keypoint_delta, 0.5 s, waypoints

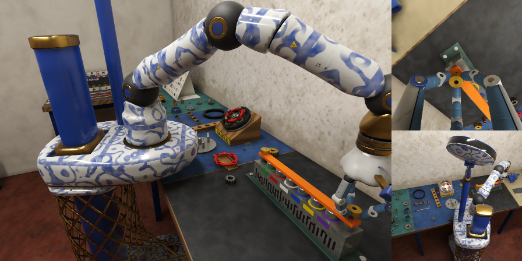R 325 371 385, -1 100 1, -71 -1 70, 23, tips 0 -20 145, 16 9 144, -17 9 145. Base. Camera 509, -2 41 91, 100 4 0

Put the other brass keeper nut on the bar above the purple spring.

R500508499489501511510501491t500506497i488496495m511494495 B500500500
